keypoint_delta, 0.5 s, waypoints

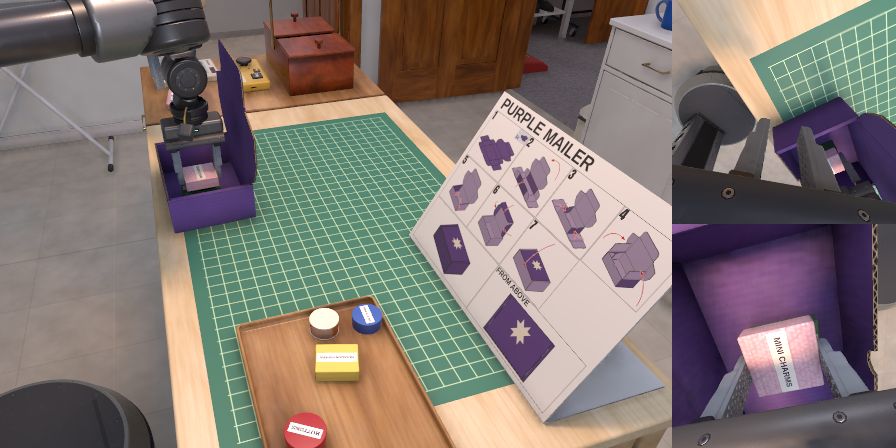R -275 572 973, 0 100 -1, -93 -1 -35, 63. L -370 462 1178, 11 98 -19, 94 -17 -31, 29. Base. Camera 624, 0 58 81, 100 0 0

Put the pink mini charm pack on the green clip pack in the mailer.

R499506500514501505488501495 L500500499499500501500500501 B500500500
